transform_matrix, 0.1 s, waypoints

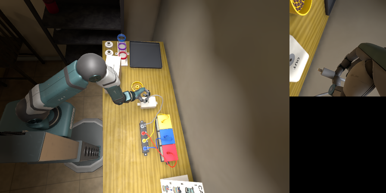R 228 -552 944, -29 -81 -51, 90 -41 15, 0, tips 17 36 106, 19 52 108, 6 45 63. Base. Camera -133 -382 1818, 39 -14 -91, -4 -99 14
matrix: 0.331 0.899 -0.286 0.228 0.420 -0.412 -0.808 -0.552 -0.845 0.148 -0.514 0.944; gripper: 0.000; thumb: 0.017 0.036 0.106; index: 0.019 0.052 0.108; middle: 0.006 0.045 0.063
base: 0.000 0.000 0.000

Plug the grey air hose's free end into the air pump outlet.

matrix: 0.329 0.908 -0.260 0.235 0.286 -0.358 -0.889 -0.552 -0.900 0.218 -0.377 0.938; thumb: 0.019 0.051 0.098; index: 0.022 0.038 0.098; middle: 0.006 0.044 0.063
base: 0.001 0.000 0.000
